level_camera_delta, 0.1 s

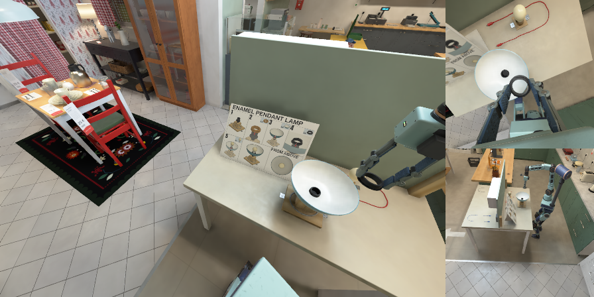R 415 343 220, 0 100 1, 79 1 -61, 49. Base. Head 48 47. Camera 670, 0 73 68, 100 0 0

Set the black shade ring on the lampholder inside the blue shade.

R497496503500500500492 B500500500 E500500
